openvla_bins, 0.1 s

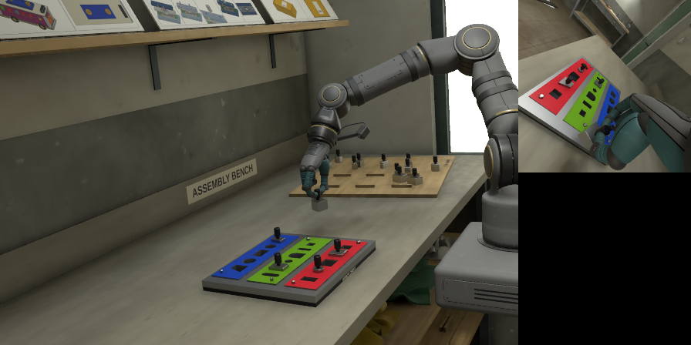R 120 52 1279, 9 98 20, -65 21 -73, 3, tips 15 26 90, 15 47 92, 6 38 53. Base. Camera 433, -10 -97 -21

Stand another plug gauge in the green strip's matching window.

118 133 109 126 109 124 0 128 128 128 128 128 128 128 128 128 128 128 128
